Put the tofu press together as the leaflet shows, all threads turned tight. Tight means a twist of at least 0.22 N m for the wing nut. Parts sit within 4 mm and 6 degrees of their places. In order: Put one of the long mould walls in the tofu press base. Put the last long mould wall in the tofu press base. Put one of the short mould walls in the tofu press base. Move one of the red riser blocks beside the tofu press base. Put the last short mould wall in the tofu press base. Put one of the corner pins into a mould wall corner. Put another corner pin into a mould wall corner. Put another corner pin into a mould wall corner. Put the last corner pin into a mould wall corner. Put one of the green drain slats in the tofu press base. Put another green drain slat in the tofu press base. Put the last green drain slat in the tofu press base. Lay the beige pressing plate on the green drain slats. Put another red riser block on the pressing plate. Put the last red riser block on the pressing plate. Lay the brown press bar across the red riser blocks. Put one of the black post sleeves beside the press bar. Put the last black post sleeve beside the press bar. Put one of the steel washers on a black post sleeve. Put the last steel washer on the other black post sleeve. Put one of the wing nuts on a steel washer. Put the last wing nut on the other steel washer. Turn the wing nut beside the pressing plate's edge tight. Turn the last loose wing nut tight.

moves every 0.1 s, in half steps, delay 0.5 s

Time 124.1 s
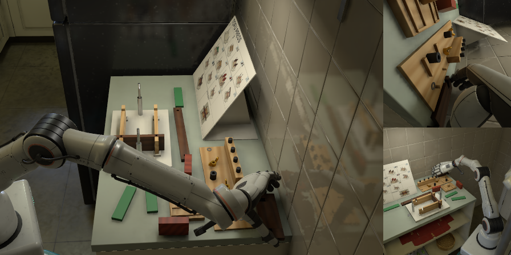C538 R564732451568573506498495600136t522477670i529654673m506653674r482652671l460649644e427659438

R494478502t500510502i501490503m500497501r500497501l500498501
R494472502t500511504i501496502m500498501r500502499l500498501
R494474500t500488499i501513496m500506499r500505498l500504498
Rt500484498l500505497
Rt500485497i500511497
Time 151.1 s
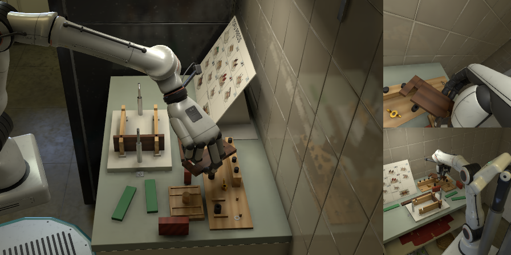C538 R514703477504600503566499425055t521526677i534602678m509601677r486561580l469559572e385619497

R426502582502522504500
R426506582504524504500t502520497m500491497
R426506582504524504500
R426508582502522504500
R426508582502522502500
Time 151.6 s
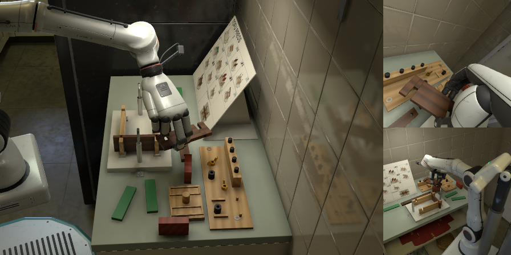C538 R493701499505600503548500412055t521526677i534602678m509601677r486561580l469559572e372616501

R426510580504522502500
R428508578504522504500
R442512564502518504500
R462518542502512504500
R480518520502506504500
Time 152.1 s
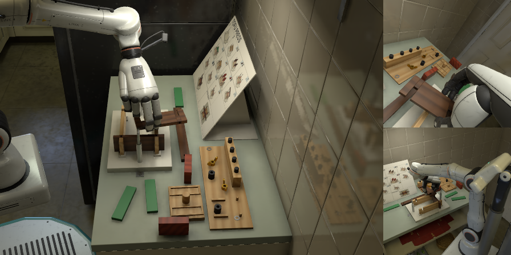C538 R473703521506600503528501404054t522526677i534602678m509601677r486561580l469559572e367615502

R492510506
hold
hold
R498498500
R498502500
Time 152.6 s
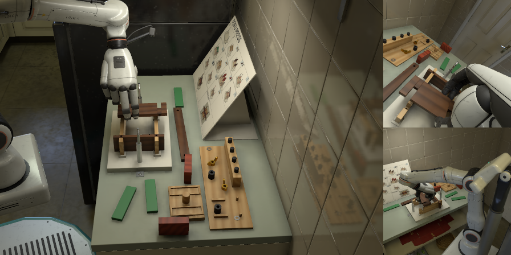C538 R458706537506600503512502401054t522526677i534602678m509601677r486561580l469559572e367615505

R500510498
R500516498498500500500
R498514500
R498508500
R500502500500500498500
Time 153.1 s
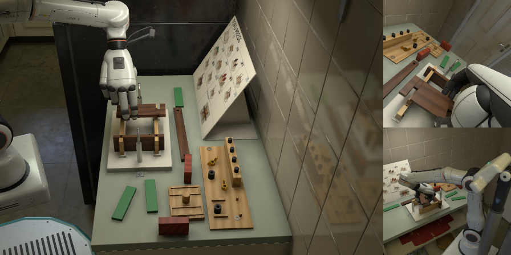C538 R458707538505600504512503401054t522526677i534602678m509601677r486561580l469559572e368615506

hold
hold
Rt501515498i499493499m500493498
Rt500505500i500498500m500498500
Rt500499500i500501500m500501500
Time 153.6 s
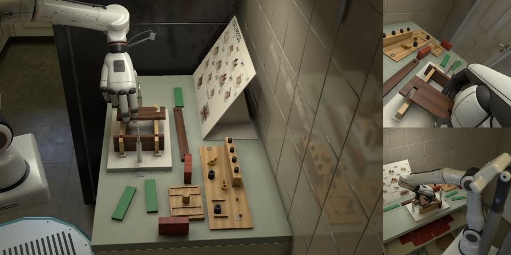C538 R458710538505600503512502401054t522526677i534602678m509601677r486561580l469559572e369615507

Rt500499500i500501500m500501500
Rt500499500i500502500m500502500
Rt500498500i500502500m500502500
Rt500496500i500506500m500506500r500499502l500499502
Rt500497500i500506500m500506500r500500505
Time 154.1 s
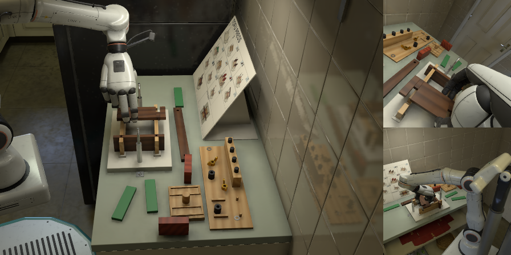C538 R458710538506600502512502401056t522525677i534602678m509602677r486561580l469559572e369615507

Rt500500499r500499506l500499506
Rt500502500r500499504l502496506
R500498498502500502500t499500500i500502500m500503501r500495506l501498507
R512494498514502508500t500499500r500497506l501499506
R522490498526506512500r500499506
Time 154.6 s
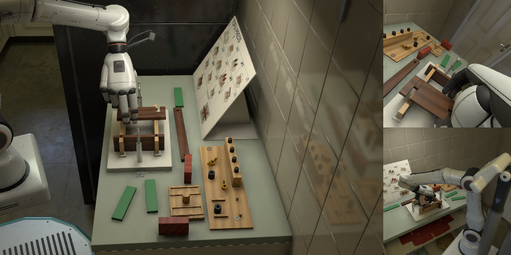C538 R458711538506600503512502401065t521521677i534608678m509607677r486560581l469558573e369616507

R518494494534504510500r500500503l501500503
R506500490538502506500t500502500i500499500m500499500r500500502
R498504486538500502500t500501500
R498504486536500500500
R500506492524500500500
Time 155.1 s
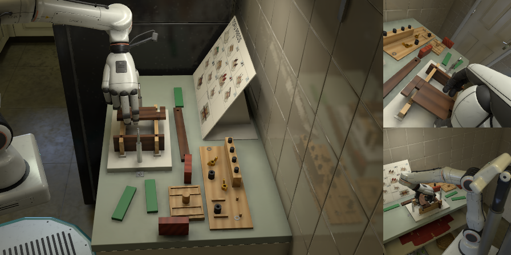C538 R460710539502600509511509401070t521521677i534612678m509612678r486557591l469555583e369616506

R500508500514500500500
R498506510
R498504512
R498500512
R498496510t500503500i500497500m500497500
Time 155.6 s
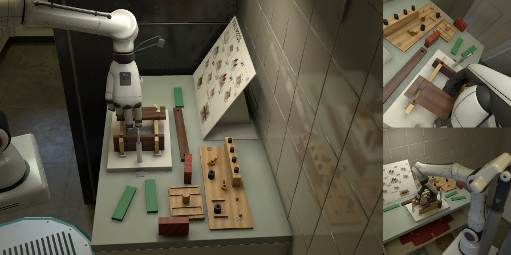C538 R461710538497591541508541409068t521522676i534611678m509611678r486557593l470555585e364615501

R498488504t500504500i500498500m500497499
R498480500t500511499i499495499m499495498r500501497l500501497
R500476498t501520497i499490499m499490498r500500496l501500496
R500478500t501521496i499488498m500489498r500500496l501501496
R500482502t502522495i499487498m500487497r500500496l501501496
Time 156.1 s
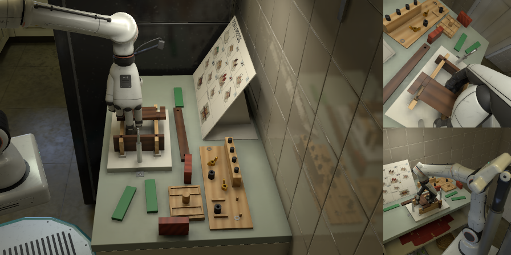C538 R461712541497590544508545411068t522522676i534611678m509611678r486557593l470555585e363615500

R498482506t501512498i499491499m500491499r500500496l501501496
R498482508t500500501i500497500m500496500r500501496l500501497
R498484510t498482505i501505502m500505503r500500507l500499506
R498488510496500500500m500506503r500500505l500499504
R500492508492500500500t499491502i501502501m500502502r499500507l500499506
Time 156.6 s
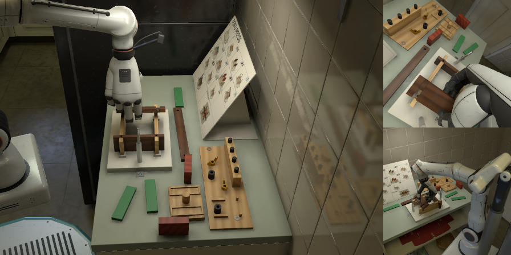C538 R461707541497590544508544411033t523544673i533598676m509599676r486557589l470556580e363614500

R500498506492500500500t500502500i500501500m500500501r499500502
R500500502492500498500t500509499i500498500m500497499r499500500l501500500
R498500500496502496500t501517497i499494499m500493498r500500496l501500496
R496500498500502494500t502525493i499488497m500488496
R496500496500502494500t502525492i499487497m500488496r500500496l501501496
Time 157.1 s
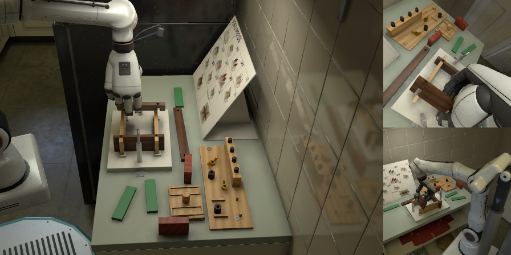C538 R460703544497591542508542410040t522537676i533598678m509598678r486557591l470556582e363615500

R498498496500504492500i499490498m500491497r500501496l501501496
R498498496502504492500t501512496i499491498m499492498r500501496
R496500496502504492500t501513495i499490497m499491497r500501496l500501497
R496498496500504492500t501514495i499489497m499491497r500501496l500501497
R498498496500502492500t501515494i499489497m500491497r500501496l500501497
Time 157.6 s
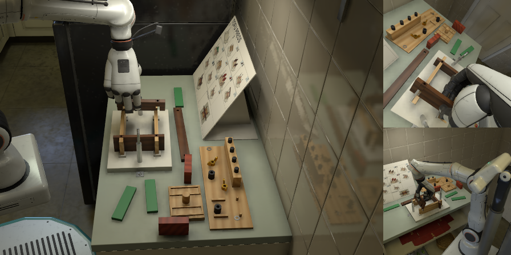C538 R460703544500592538508538408009t523558672i533589676m509588675r486557589l470556581e363615501

R498498496500502492500t501516494m500490497l500501497
R498498496500504494500t501517494i499489497r499502498
R498500498500502496500r499502498
Rt501518493i498488496m500490496l500501499
hold
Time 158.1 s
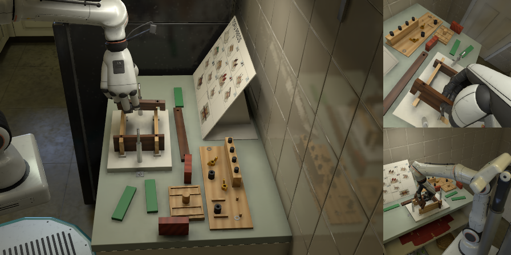C538 R460703544509592539508538408006t523559672i533587676m508586675r486558583l470558575e359614498

hold
hold
hold
R500500498
hold
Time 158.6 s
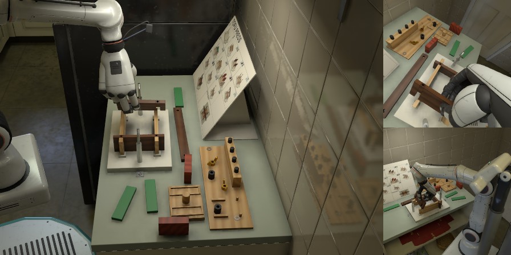C538 R460703543513591539508538408006t523559673i533587677m509586676r486560580l469560572e356614497

R500500498
R500500498
hold
R500498498
R500486500
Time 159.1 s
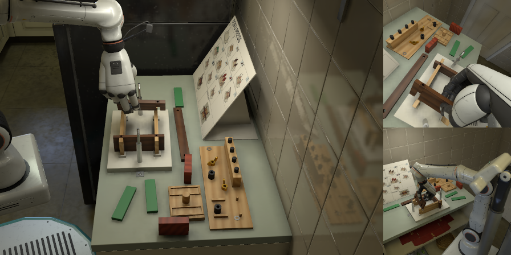C538 R460703543513591539508538408006t523559673i533587677m509586676r486560580l469560572e356614497

R498470500498500498500
R492460506492500492500
R486460510484500486500
R480472516478502482500
R476486518476502478500
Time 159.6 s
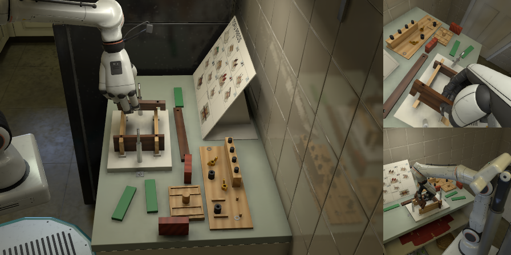C538 R460703543513591539508538408006t523559673i533587677m509586676r486560580l469560572e356614497

R474494518474500476500
R474494518474500476500
R478496518476500478500t502519493i499487496m499489496r500501499
R480502516478500480500
R486518510486500486500
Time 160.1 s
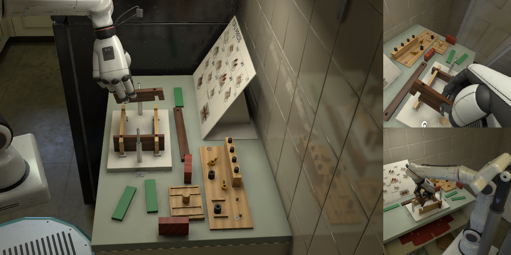C538 R458694545524593527511525404006t523559673i533587677m509586676r486560580l469560572e354614495

R492530504494502492500t501520492i498487496m499488495
R498522498
R500506498
hold
hold
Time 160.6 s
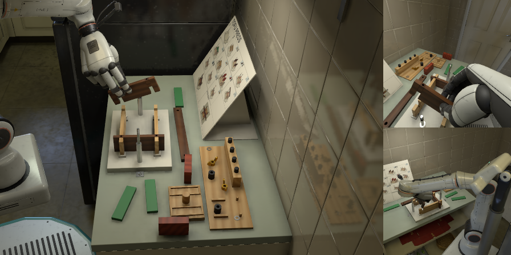C538 R452693549544590506514500401006t523559673i533586677m509585677r486561579l469560572e355614495

R502506502490504508500
R506512502482506512500
R506512504486506508500
R502508500
R502504498
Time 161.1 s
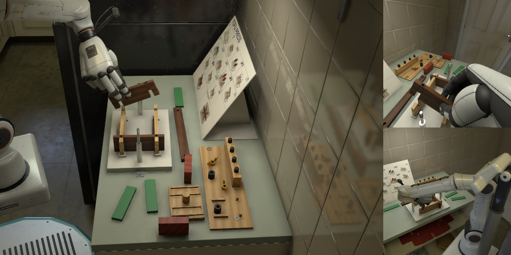C538 R452697549546589505513499401006t523558673i533586677m509585677r486561579l469560572e357614497

R504502498500498500500
R506500498
R506500498
R506500498500500502500
R504502498500500504500
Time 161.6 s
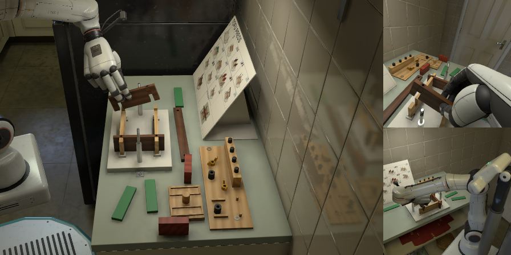C538 R452700549541591495509490401006t523558673i533586677m509585677r486561579l469560572e362615504

R506504498500500510500
R508504500500500514500
R510504500500500518500
R510504500498500516500
R506502498500500510500
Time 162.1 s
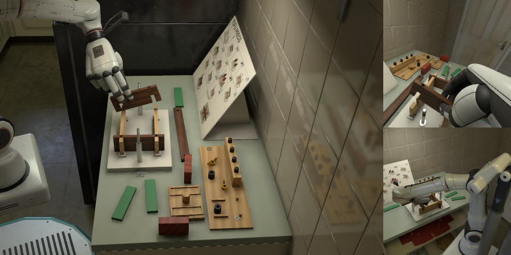C538 R454701549539592495511490401006t523558673i533586677m509585677r486561579l469560572e363615505

hold
hold
hold
hold
hold
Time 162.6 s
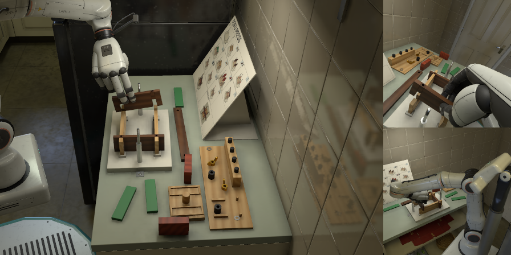C538 R456702550527596494512490401006t523558673i533586677m509585677r486561579l469560572e366615509

hold
R500496498498500500500
Rt502521492
hold
hold
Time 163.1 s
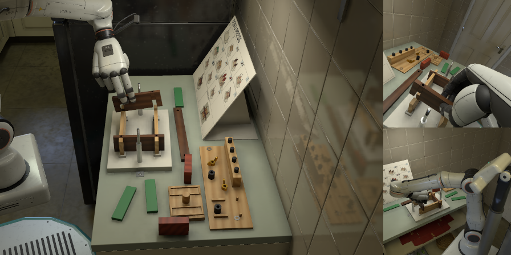C538 R456702549526596494512491401006t523558673i533586677m509585677r486561579l469560572e367616509

R500504496
R502506498502502502500
R502506498502502504500
R502504498
R500504498
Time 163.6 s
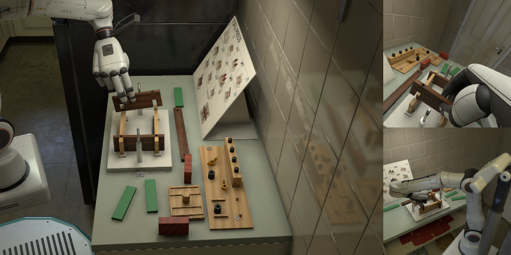C538 R456702549526596493512490401006t523559674i533586677m509585677r486561579l469560572e367616509

R500504498
hold
R502502498
R502502498500500502500
R504500498
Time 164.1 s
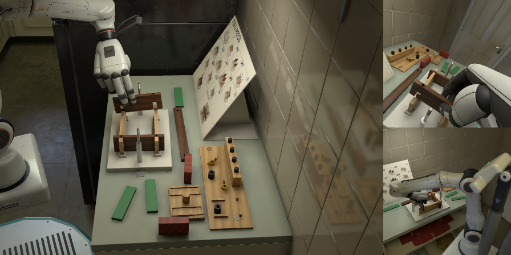C538 R456704549524597494511491401006t523559674i533586677m509585677r486561579l469560572e368616510

R502500498500500504500
R502500498500500504500
hold
R500498498500500502500
hold
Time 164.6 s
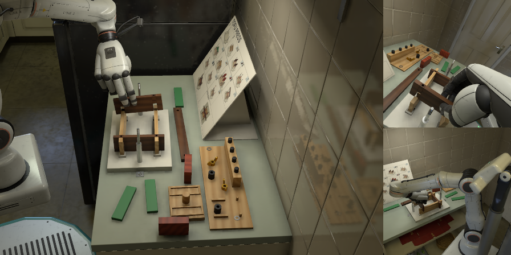C538 R457705549523597494511491401006t523559674i533586677m509585677r486561579l469560572e368616510

hold
R502500496508498504500
R506500494516498510500
R506500490520498512500
R506502490520498512500
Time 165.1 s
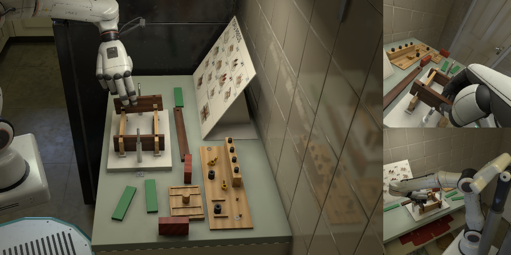C538 R457705549520598493511491401006t523559674i533586677m509585677r486561579l469560572e369616511

R502508486526498508500
R500514486530500504500
R498512490522500500500
R500510496
R500506498
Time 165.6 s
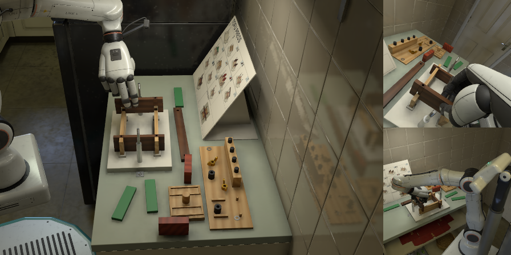C538 R458706549513599505513503401006t523559674i533586677m509585677r486561579l469560572e368616509

R500504496
R498500494
R498500494
R500500494498500500500
R500502496494500500500
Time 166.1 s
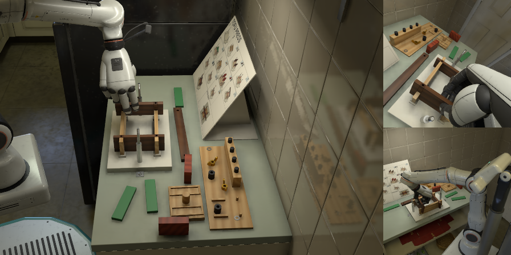C538 R458709548510597522514520403006t523559674i533586677m509585677r486561579l469560572e364615503

R500502502486500500500
R500504506476500498500t502522491
R500506510472500498500
R498506512474500498500
R500504508484502498500
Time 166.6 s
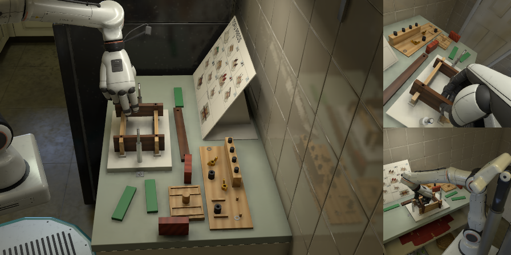C538 R458710547510597520514519403006t523559674i533586677m509585677r486561579l469560572e364615503

hold
R500498498500500500500
hold
R498498498
R498504498496500500500
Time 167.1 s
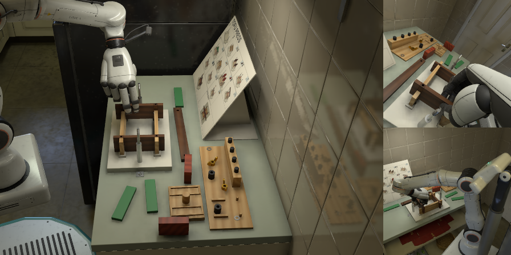C538 R458711548511599500514498401006t523558674i533586677m509585677r486561579l469560572e370616510

R498508500490500500500
R500512502
R500518500
R498516496
R498512498500500500500
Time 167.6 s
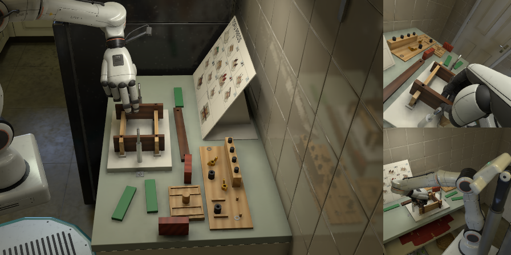C538 R458711548512599498513497401006t523558674i533586677m509585677r486561579l469560572e372617512

R500508498
R500508498
hold
hold
hold
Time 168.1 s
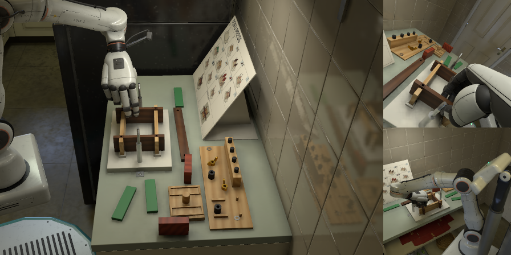C538 R458715548512599494513493401006t523558674i533586677m509585677r486561579l469560572e374618515

Rt501511496i499493498m500494498
Rt500499500i500499500m500499500
Ri500501500m500501500
Rt500499500i500502500m500502500
Rt500499500i500502500m500502500
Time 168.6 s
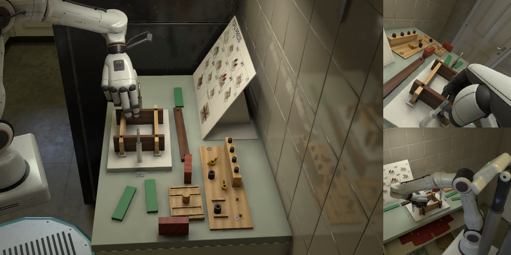C538 R458717548511599494513492401006t523558674i533586677m509585677r486561579l469560572e374618515

Rt500498500i500503500m500503500
Rt499488501i500506500m500505500r500500504l501498504
Rt499487501i500504500r500498505l500498504
Rt499489501r500497510l501497508
Rt499495501i500499500l500499504
